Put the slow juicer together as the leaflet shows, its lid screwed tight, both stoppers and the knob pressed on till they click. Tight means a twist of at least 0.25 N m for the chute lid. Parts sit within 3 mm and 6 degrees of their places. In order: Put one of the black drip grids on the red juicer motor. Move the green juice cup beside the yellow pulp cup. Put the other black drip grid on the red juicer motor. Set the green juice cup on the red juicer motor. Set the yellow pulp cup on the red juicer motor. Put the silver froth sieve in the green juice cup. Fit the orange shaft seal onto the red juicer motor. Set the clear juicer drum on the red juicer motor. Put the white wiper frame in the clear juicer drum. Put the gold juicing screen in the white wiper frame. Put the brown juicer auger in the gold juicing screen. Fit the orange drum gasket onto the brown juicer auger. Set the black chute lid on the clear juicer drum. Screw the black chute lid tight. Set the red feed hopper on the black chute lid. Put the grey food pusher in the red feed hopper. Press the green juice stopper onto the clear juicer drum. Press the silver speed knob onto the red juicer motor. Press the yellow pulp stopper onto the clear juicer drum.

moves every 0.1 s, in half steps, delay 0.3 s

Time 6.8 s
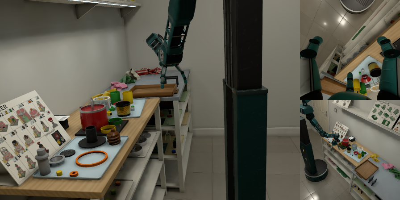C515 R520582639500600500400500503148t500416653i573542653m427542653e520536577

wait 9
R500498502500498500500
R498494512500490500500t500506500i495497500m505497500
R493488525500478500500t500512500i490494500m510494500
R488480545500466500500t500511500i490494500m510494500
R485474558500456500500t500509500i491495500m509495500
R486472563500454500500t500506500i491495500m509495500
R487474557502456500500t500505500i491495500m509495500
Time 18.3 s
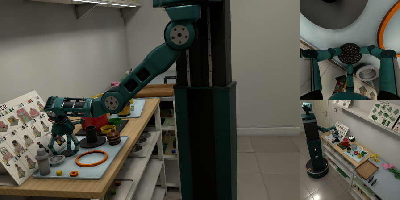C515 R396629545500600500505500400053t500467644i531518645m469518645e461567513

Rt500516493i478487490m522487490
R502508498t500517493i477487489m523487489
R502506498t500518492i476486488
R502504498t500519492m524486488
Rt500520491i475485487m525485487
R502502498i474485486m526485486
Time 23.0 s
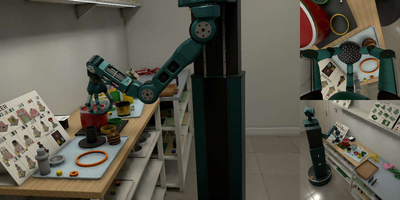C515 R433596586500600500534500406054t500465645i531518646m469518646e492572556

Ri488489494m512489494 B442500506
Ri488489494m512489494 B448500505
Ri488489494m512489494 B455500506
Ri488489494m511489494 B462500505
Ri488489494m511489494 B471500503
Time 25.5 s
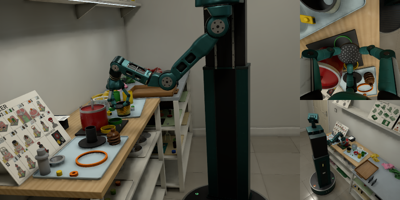C515 R445607631501600500556500417054t500465645i531518646m469518646e516571604

R496534499501494504500i489489495m511488494
Ri490489495m510488494
R500502500500500500500i490489495m510488494
Ri490489495m510488494
R500500500i490489495m510488495
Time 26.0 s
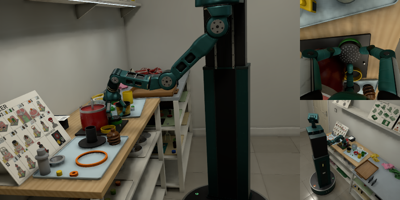C515 R439621632500600500569500427054t500465645i531518646m469518646e516571606

R502502500i490489495m510488495
R502504500i490489495m510488495
R502504500i490489495m510488495
R502506500i490489495m510488495
R502506500i490489495m510488495
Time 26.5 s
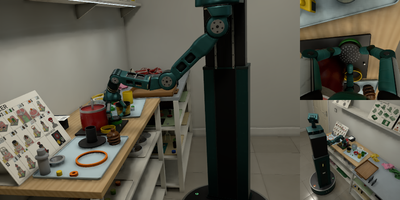C515 R439621632500600500569500427054t500465645i531518646m469518646e516571606

R502506500i490489495m510488495
R500506500i490489495m510488495
R500506500i490489495m510488495
R500504500i490488495m510488495
R500506500i490488495m510488495
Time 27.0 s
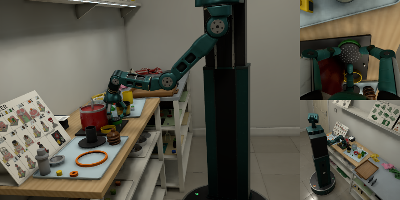C515 R440623632500600500569500427054t500465645i531518646m469518646e516571606

Ri490488495m510488495
Ri490488495m510488495
Ri490488495m510487495
Rt500513495i490488495m510487495
Ri491488496m510487495
Rt500506498i495494498m505494498
Rt500500499i499500500m501500500
R502500500t500499502i501500502m499500502
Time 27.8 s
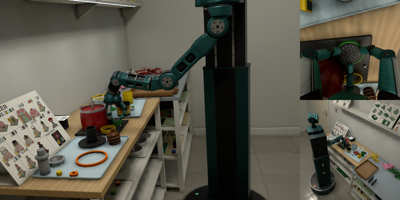C515 R440624632500600500569500427054t500465645i531518646m469518646e516571606

R502498500
R500494500
R500492500
R500482500m500500499
R500468500t500498500i502501499m499501499
R507462497t500497500i503502499m497501499
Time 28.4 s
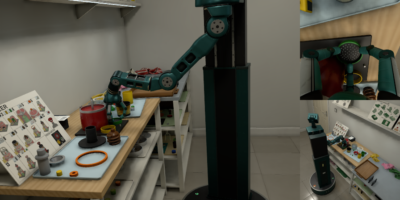C515 R440624632500600500569500427055t500464647i531518648m469518648e516571606

R519466495t500496500m497502500
R541474489500498500500
R566480484500494500500i501501500
R583486479m499501500
R588492476498502498500
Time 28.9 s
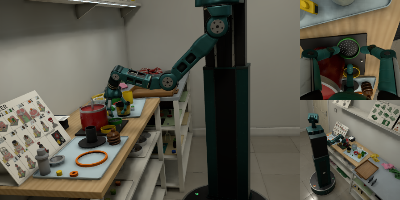C515 R442616632500600500569500427061t500461647i534519647m467519647e517572606

R575496477498504498500
R556500484500504498500
R534500490
hold
R502500498
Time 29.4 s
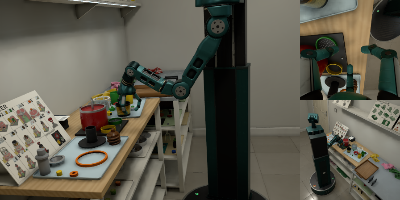C515 R462612626499600500569501428064t500460647i535520647m465520647e533584602

hold
hold
B500500499
B500500496
B500500492
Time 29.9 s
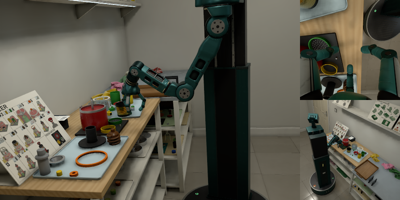C515 R466612625500600500569500427064t500460647i535520647m465520647e536586601

B500500488
B500500484
B500500479
R500500502 B500500475
B500500472
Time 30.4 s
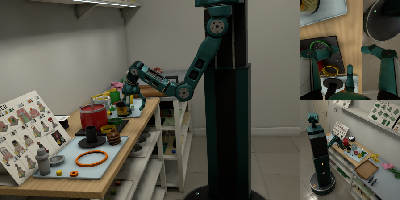C515 R467612628500600500567500425064t500460647i535520647m465520647e535586602

B500500468
B500500464
B500500460
B500500457
B500500454
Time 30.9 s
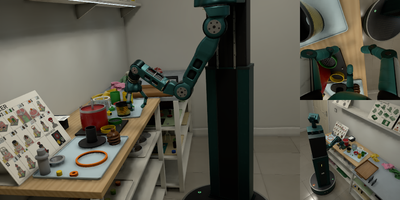C515 R469612641500600500558500419064t500460647i535520647m465520647e535586607

R502500500 B500500450
B500500446
B500500443
B500500440
B500500437
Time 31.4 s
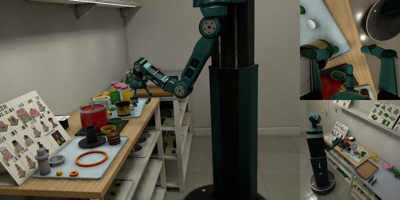C515 R476613660500600500543500410064t500460647i535520647m465520647e535586616

B500500435
B500500432
B500500429
B500500427
B500500425
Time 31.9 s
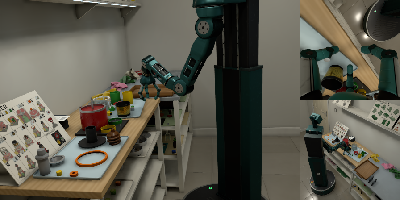C515 R490613685500600500521500402064t500460647i535520647m465520647e537586627

B500500423
B500500421
B500500419
R502500500 B500500418
B500500416
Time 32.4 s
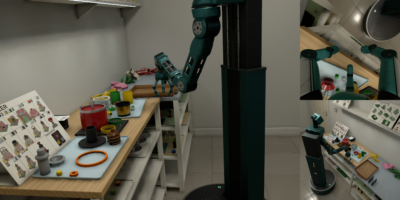C515 R515613708500600500492500400064t500460647i535520647m465520647e543586640

B500500414
R500500500 B500500414
B500500414
B500500413
B500500412
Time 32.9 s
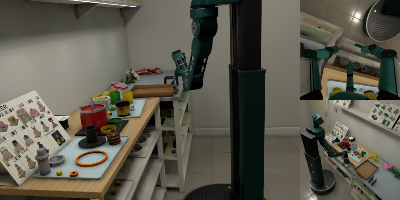C515 R549613725500600500461500408064t500460647i535520647m465520647e554586652

B500500412
B500500412
B500500412
B500500412
B500500414
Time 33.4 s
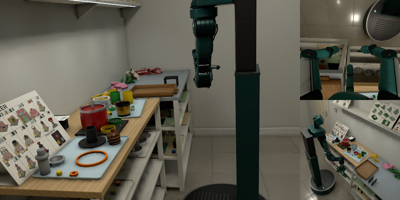C515 R587613731500600500434500425064t500460647i535520647m465520647e568586660

B500500415
B500500415
B500500417
B500500418
B500500420
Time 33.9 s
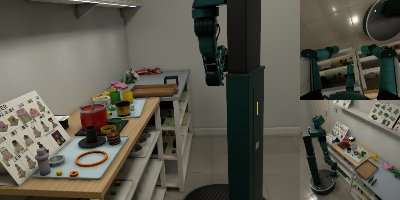C515 R626613724500600500413500451064t500460647i535520647m465520647e585586662

B500500421
B500500424
B500500426
B500500428
B500500430
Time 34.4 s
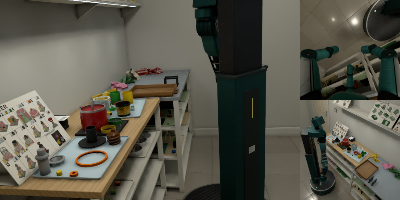C515 R658613706500600500402500479064t500460647i535520647m465520647e600586660

B500500434
B500500436
B500500438
B500500441
R500500502 B500500445
